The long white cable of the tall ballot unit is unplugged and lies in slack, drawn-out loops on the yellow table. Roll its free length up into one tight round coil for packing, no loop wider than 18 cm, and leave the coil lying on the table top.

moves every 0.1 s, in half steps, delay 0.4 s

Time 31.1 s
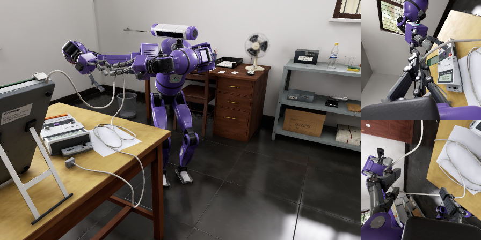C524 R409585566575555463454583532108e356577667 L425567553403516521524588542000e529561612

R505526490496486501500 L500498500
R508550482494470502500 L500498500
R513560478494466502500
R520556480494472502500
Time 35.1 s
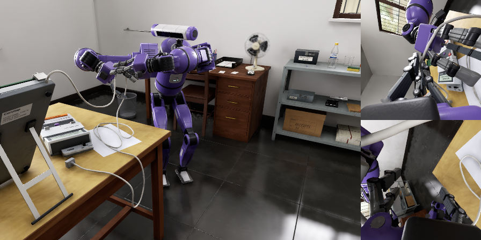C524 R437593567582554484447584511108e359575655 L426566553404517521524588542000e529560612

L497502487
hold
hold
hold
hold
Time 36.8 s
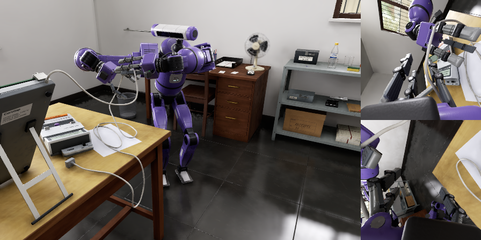C524 R438593567582555484446584511108e359575655 L437564548403515520523587543036e534561611

R502486496497502500500 L558502505526488514500e585518515
R505474490494504500500 L551506506526486514500
R507462486494504500500 L542504508525484513500
R507452483492504499500 L529504515524484509500
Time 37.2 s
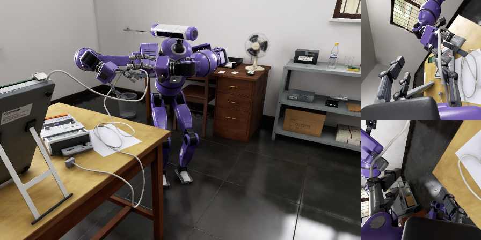C524 R438593567582555484446584511108e359575655 L450564549401504514511580558082e555561612

R507446483492504499500 L516508521525482507500
R508442482492504499500 L506510524524478506500
R510444481490504501500e507482486 L500512527522476504500
R510444478489506499500e508478485 L497512527522476504500
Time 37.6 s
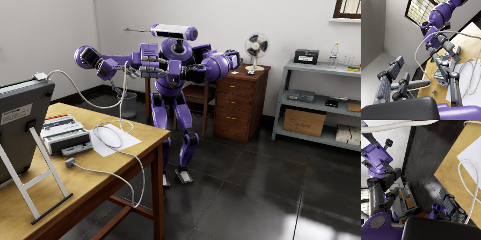C524 R438588565582554480447584509108e359575654 L461565550400492501495568573083e573565616

R513446475489506499500 L497512527524476506500
R520446469489504499500 L497512527525478504500
R527444461487504498500 L497512527524478503500
R536444453485504498500 L497512527522476504500
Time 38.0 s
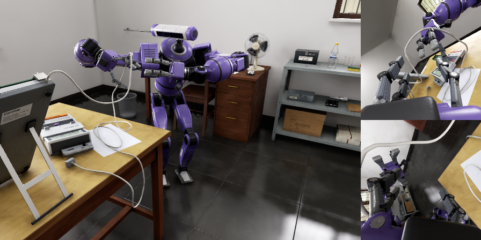C524 R440576561581552474447585505108e360572651 L463567555402488483479553582083e586569622

R540444446482504497500 L497514527522476504500
R546446441480504499500 L498512525522476504500
R548446439480504499500 L498512525524476506500
R548444439480504499500 L498512525524476506500
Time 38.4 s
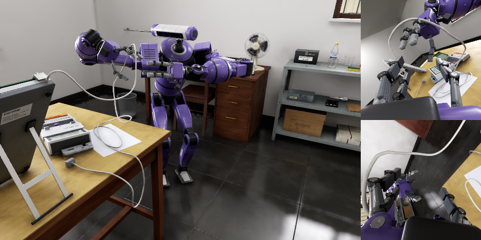C524 R444564554581549467448585500108e363567645 L462570561407490464463537585083e592580625

R548444439482504497500 L496512525522476504500
R549444438482504497500 L496512525522476504500
R545448442482506497500 L497512524522476504500
R529470464489504499500 L498508515514484504500
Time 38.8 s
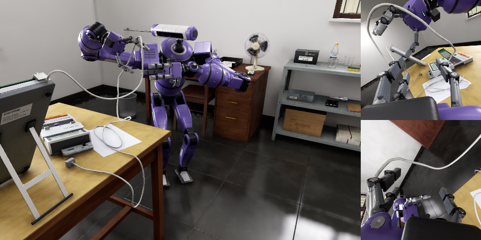C524 R454551542580543459449585489108e370558636 L462572567416496446446520582083e589602626

R509490489494502500500
R499500499
hold
hold
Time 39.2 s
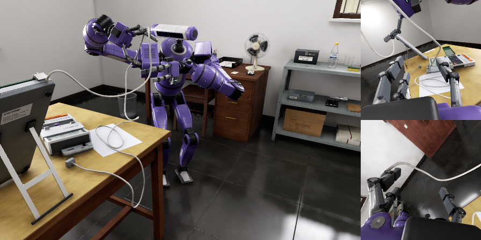C524 R465539529580536452450584479108e380549628 L461575573427504432432504573083e579613625

hold
hold
hold
hold
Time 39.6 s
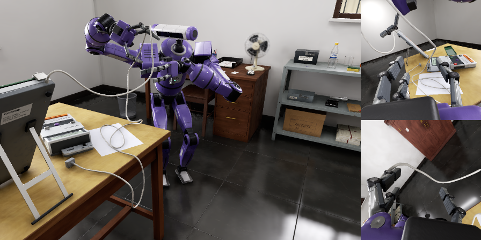C524 R466538527580535450449583477108e381548627 L461575573429504430430502571083e578614625

hold
hold
hold
hold
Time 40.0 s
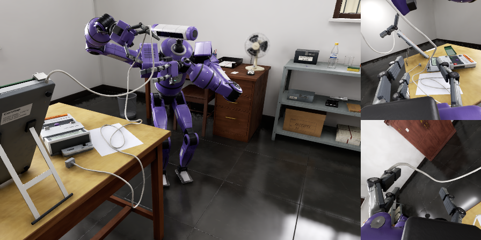C524 R466538527579534450450583477108e381548627 L461575573429504430430502571083e578614625

hold
hold
L493488504509498513461
L485478508517494525500
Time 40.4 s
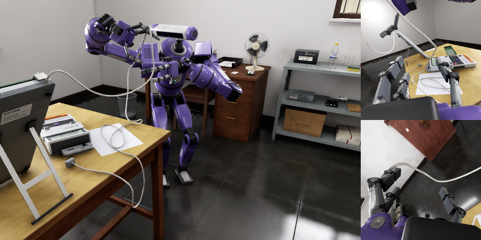C524 R466538527580534450450583477108e381548627 L461575573429504430430503571083e578614625

L482474510521492530500
L484474509521492530500
L485474508519492531500
L485474508518490529500
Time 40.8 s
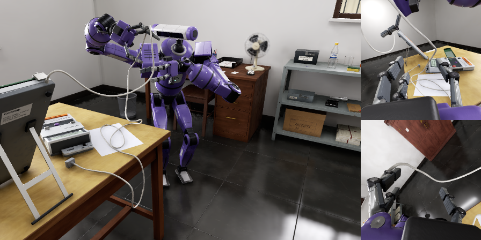C524 R466538527579535450449583477108e381548627 L460574574429503429429494570083e576616624

L484476509518490529500
L483476507520492528500
L483476502518492527500
L480480496516494524500e445506501
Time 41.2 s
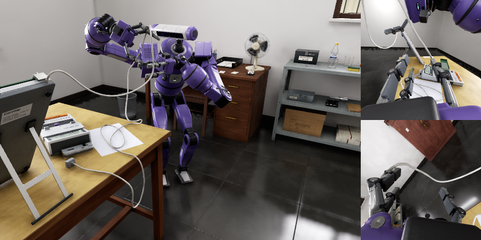C524 R466538527579535450449583477108e381548627 L456568576434498425429468563046e563624624

L475486484510496518500
L471490473505496509500
L468494464501498504500
L468496461
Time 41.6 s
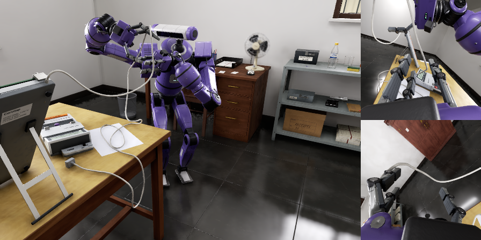C524 R466538527579535450449583477108e381548627 L453563576439496421435445553044e547628624

L483498475500500500500
L496500493
hold
L500500500
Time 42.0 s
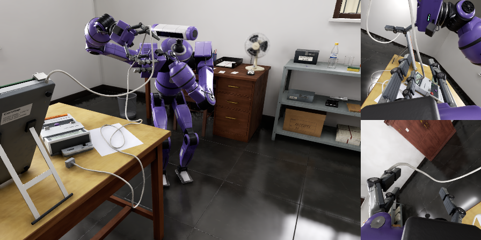C524 R466538527579535450449583477108e381548627 L446561570441495419438439549044e539628623

L500500500500500500460
L500500500500500500460
L500500500500500500460
hold
L500500500500500500461
hold
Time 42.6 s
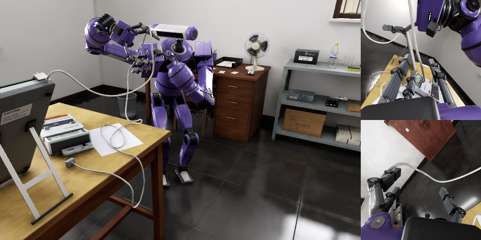C524 R466538527579534450450583477108e381548627 L445561568441495419438439549044e537627623

hold
hold
hold
hold
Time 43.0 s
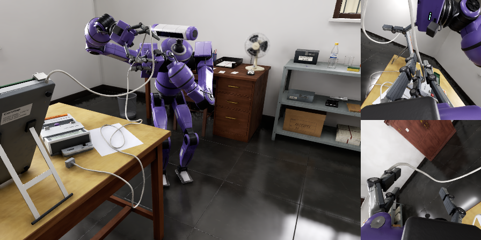C524 R466538527579534450450583477108e381548627 L445561568441495419438439549004e537627623

hold
hold
hold
R498500515503496497500 L486504499495502494500
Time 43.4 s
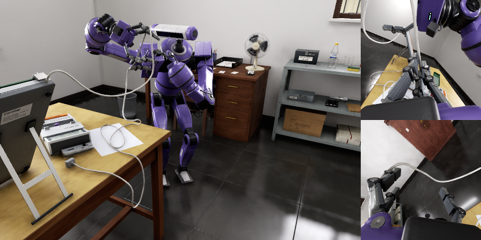C524 R466538527580534450450583477108e381548627 L445561568441495419438439549002e537627623

R497502530505490493500 L472510498492504488500
R495502537506488492500 L468514497490504485500e506484492
R496502535506488492500 L469514495488504487500e509486492
R498500534506488492500 L474514491484504488500
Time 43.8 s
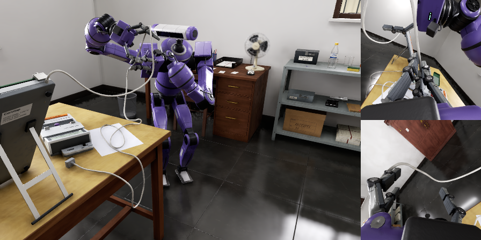C524 R466538527580534450450583477108e381548627 L445561568441495419438439549002e537627623

R498502534507488493500 L474514491481502487500
R497500532507488493500 L475514490480502486500
R496500535505488493500 L478512490477500486500
R496502535505488493500 L481514487474500486500
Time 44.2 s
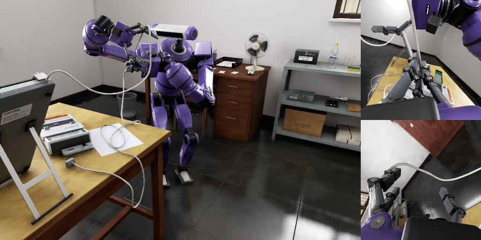C524 R465538533584532457455586477108e377551630 L439563567439495421434448554002e538624621

R496502535507488493500 L482514486472502487500
R495504534507486493500 L484512485470502487500e517498498
R495506537507486493500 L485512486468502485500
R492506539507488496500 L484510488472502490500
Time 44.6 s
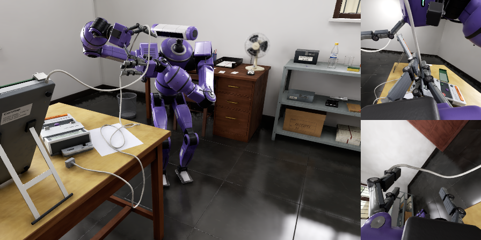C524 R464539542590528467463590477108e375554632 L433566564437489423430466563002e539623621

R492506542509488498500 L484512488480504496500
R489508542509486498500 L484514488485504498500
R490508543510486499500 L484516488483504496500
R489508545510488499500e488520511 L485516489483504493500
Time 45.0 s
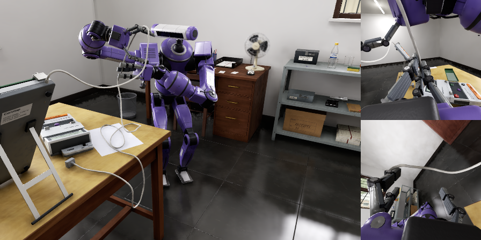C524 R463540549594525477470593478108e372556634 L429569561434479428428489568002e542623621

R487510546508486501500e488528508 L489514491483504493500
R486510544508486501500e490532504 L492514499483504493500
R487510543508486501500e491530502 L494518508485504492500
R489510545508486501500e493530501 L496520514485504492500
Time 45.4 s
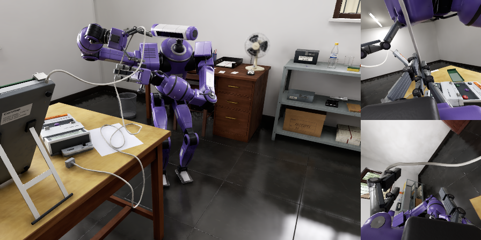C524 R461542559597523488475595481108e369560637 L426571559432470433430501571002e540626622

R487510546508486501500e493530504 L498520513484504490500
R486512544510488499500e493532504 L499518511485504489500
R486510544510488499500e494532502 L501516513485504486500
R487510546508486501500e496532501 L502516514487504485500
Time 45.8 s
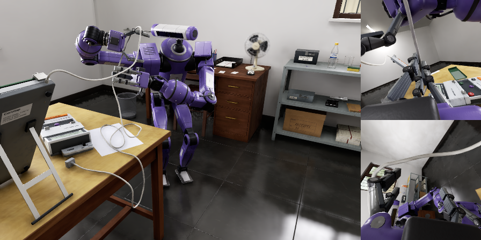C524 R457544568598522499478596484108e367567639 L424574559428466439433514572002e541628623

R489510545508486501500e496536501 L506518513487504485500
R489508545508486501500e497534500 L508518512485504484500
R487508546508486501500e500536497 L508518512487502482500
R486510544507488502500e500538500 L511518512490500482500
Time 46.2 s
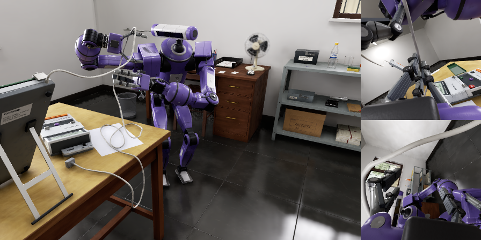C524 R454547578597520510481597489108e365574640 L423578562423466446437529572002e545628624

R487508543507490502500e501538499 L511514512491500484500
R493504528505494503500 L510510505494500490500
hold
hold
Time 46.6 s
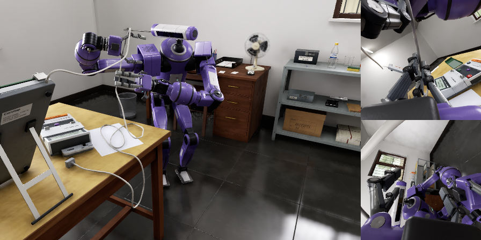C524 R451549588596518522484598493108e364583640 L425581566418470451443543570002e552624621

L502506493501498499500
L502506493
hold
hold
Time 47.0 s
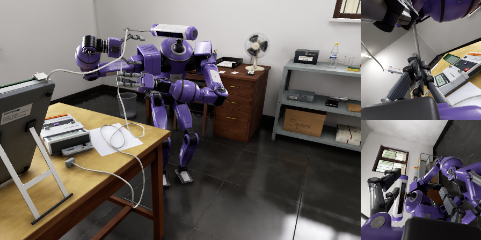C524 R450551593594516529485599495108e365589639 L426582568416473454447551567002e557619620

hold
hold
L502506493501498499528
hold
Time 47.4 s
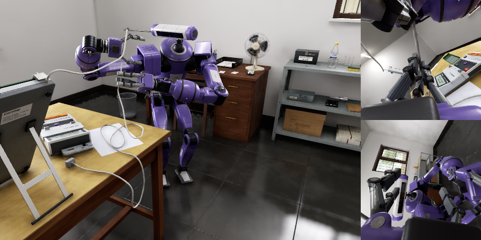C524 R450551593594516530485599495108e365589639 L426582568415474454447551567002e557618620

hold
hold
hold
hold
R500500500
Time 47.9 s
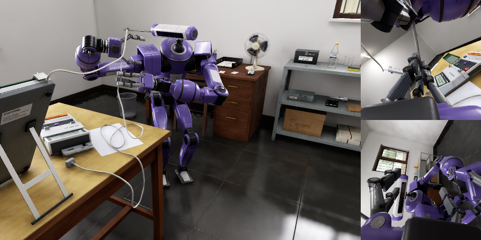C524 R450551593594516530485599495108e365589639 L426582568415474454447552567002e557618619

hold
L495496497
L470490484
L445484471
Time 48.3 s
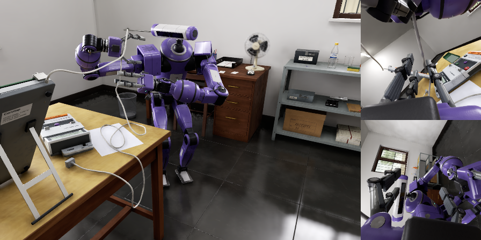C524 R450550594594517529484599495108e365588639 L426583567416474453447551567030e557618620

L434480465
L438480466
L453482474
L467488484
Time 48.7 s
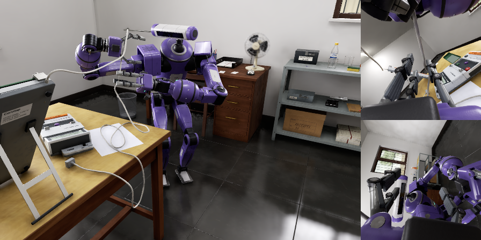C524 R450550594594517528483598495108e364588640 L423582566416474453447551567030e554617619

L484494490
hold
hold
L501500501500500500470
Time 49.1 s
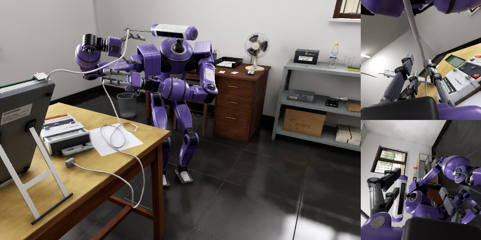C524 R450550594594518528483598495108e365588640 L411578559416474453447551567030e540613616

hold
hold
hold
hold
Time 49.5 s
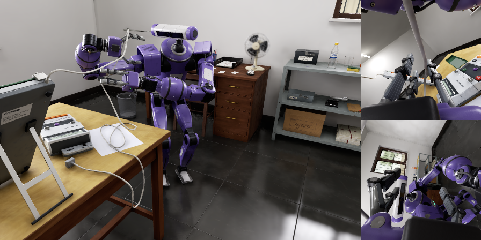C524 R450550594594518528483598495108e364588640 L409577557416474453447551567030e537612616

hold
hold
hold
hold
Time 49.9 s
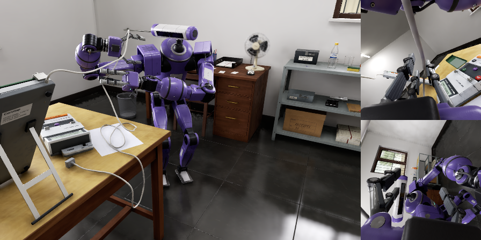C524 R450550594594518528483598495108e364588640 L409577557416474453447551567015e537612616

hold
hold
hold
hold
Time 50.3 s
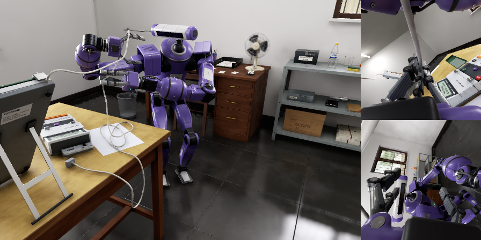C524 R450551594594518528483598495108e364588640 L409577557416474453447551567001e537612616

hold
hold
hold
hold
